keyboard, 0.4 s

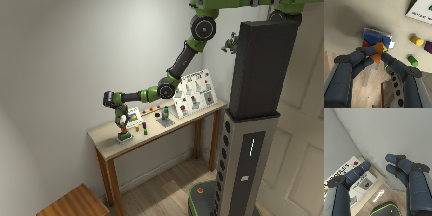R 482 510 1644, 12 64 76, 99 0 -16, 28, tips 0 -23 145, 12 22 147, -12 22 147. L -282 853 1214, -1 100 0, 73 1 69, 10, tips 0 14 146, 12 -12 146, -12 -14 147. Base. Camera 1791, -2 51 86, 100 3 0

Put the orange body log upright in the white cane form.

L> f14 s1 k1 e1 l1 x10
